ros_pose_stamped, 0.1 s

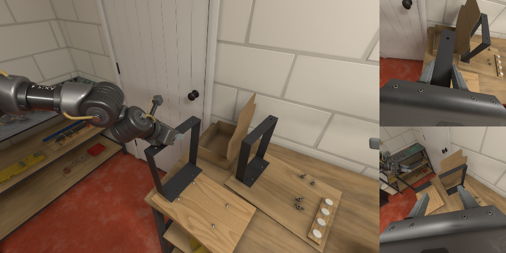R 484 -319 486, 66 56 -50, 64 -77 0, 70. L 614 153 318, 68 -36 -64, -48 -88 -1, 40. Base. Camera 138 18 724, 78 14 -60, 18 -98 0
right_pose: {position: {x: 0.4842, y: -0.3194, z: 0.4859}, orientation: {x: -0.813, y: -0.296, z: -0.471, w: 0.172}}
right_gripper: {position: 0.0701}
left_pose: {position: {x: 0.6145, y: 0.1531, z: 0.3183}, orientation: {x: 0.876, y: -0.228, z: 0.414, w: 0.100}}
left_gripper: {position: 0.0399}
base: {forward: 0.0000, left: 0.0000, turn_left: 0.000}

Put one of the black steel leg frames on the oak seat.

right_pose: {position: {x: 0.4821, y: -0.3211, z: 0.4861}, orientation: {x: -0.813, y: -0.296, z: -0.472, w: 0.172}}
left_pose: {position: {x: 0.6109, y: 0.1502, z: 0.3139}, orientation: {x: 0.876, y: -0.226, z: 0.412, w: 0.106}}
left_gripper: {position: 0.0000}
